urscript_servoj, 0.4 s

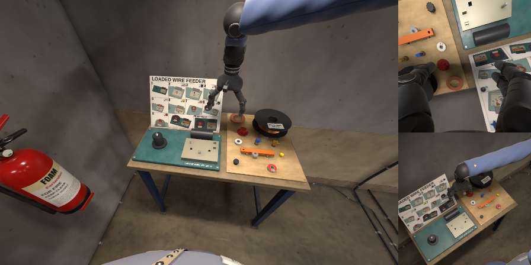R joints 121 21 -116 104 -69 24 99, 744 -33 186, 0 0 -100, 31 95 0, 131, tips 0 -77 177, 15 77 179, -15 76 179. Torso joints 605. Camera 138 8 613, 70 11 -71, 15 -99 0
servoj([2.1075, 0.3614, -2.0253, 1.8081, -1.2101, 0.4232, 1.7234])
rq_move(35)
set_thumb([0.000, -0.077, 0.177])
set_index([0.015, 0.077, 0.179])
set_middle([-0.015, 0.076, 0.179])
set_torso([0.605])

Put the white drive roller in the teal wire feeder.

servoj([2.0242, 0.4951, -2.0704, 1.9569, -1.1713, 0.2639, 1.9486])
rq_move(81)
set_thumb([0.000, -0.067, 0.177])
set_index([0.015, 0.058, 0.178])
set_middle([-0.015, 0.058, 0.178])
set_torso([0.606])
